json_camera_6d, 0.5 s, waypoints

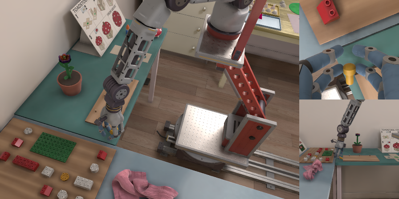R -172 146 1032, -20 75 63, -79 -50 35, 13, tips 18 -16 145, 18 13 145, -18 17 147, -18 -17 146. Camera 938, 8 -65 -76
{"arm": {"position": [-0.172, 0.146, 1.032], "rotation": [-0.577, 0.428, -0.696, -0.792, -0.503, 0.347], "gripper": 0.013, "thumb": [0.018, -0.016, 0.145], "index": [0.018, 0.013, 0.145], "middle": [-0.018, 0.017, 0.147], "ring": [-0.018, -0.017, 0.146]}}

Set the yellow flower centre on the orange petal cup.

{"arm": {"position": [-0.218, -0.001, 0.974], "rotation": [-0.495, -0.033, -0.868, -0.610, -0.699, 0.374], "gripper": 0.012, "thumb": [0.018, -0.016, 0.145], "index": [0.018, 0.013, 0.145], "middle": [-0.018, 0.012, 0.145], "ring": [-0.018, -0.012, 0.145]}}
